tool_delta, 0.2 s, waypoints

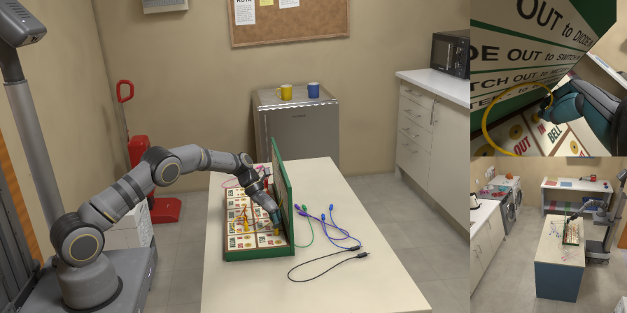R 65 675 1094, 19 98 9, 44 -1 -90, 1, tips 13 32 105, 18 45 106, 3 44 104. Base. Camera 756, -3 37 93, 100 9 0

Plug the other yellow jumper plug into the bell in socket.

R497500512500500500499t499503500i499500500m501503502 B500500499
